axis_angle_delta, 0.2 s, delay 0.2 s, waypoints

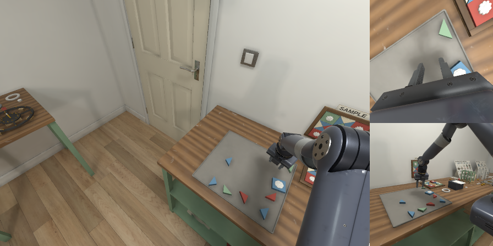R 633 150 62, 26 -2 -96, -20 -98 -3, 40. Base. Camera 4 207 771, 55 46 -70, 65 -76 0

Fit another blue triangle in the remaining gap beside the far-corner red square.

position: -5.5 11.1 0.0; rotation: -0.05 -0.16 0.98 12.9
base: 0.0 0.0 0.0
